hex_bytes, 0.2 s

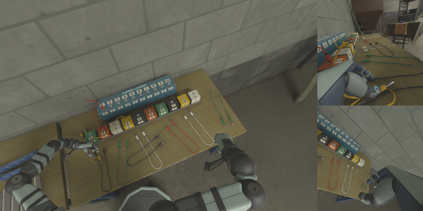R 190 681 161, 0 100 0, 4 0 100, 15, tips 13 20 104, 12 59 106, 5 36 62, -8 34 55. L -474 1061 217, 41 75 -53, -80 1 -60, 11, tips 13 -23 104, 12 -56 105, 6 -37 62, -8 -33 55. Base. Camera 1915, -6 89 46, 100 6 0

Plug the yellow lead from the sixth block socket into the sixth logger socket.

8007FB7FE800800800CF88008008008008008008008008008008008007B18098E080A8037F5EB28017CE8008018198017F48017FD8007F4802800800800
